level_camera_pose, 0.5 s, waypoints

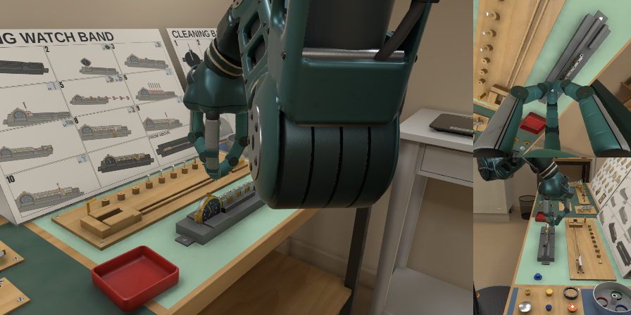R -24 218 541, -1 100 0, 80 1 -60, 0, tips 0 -7 152, 7 4 152, -7 4 152. Base. Camera 295, 1 35 94, 100 -3 0
R494554385499600500580501440000t500500500i500500500m500500500 B500500500

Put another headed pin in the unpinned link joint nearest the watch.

R499556384500600500580500441000t500502499i497498499m502498499
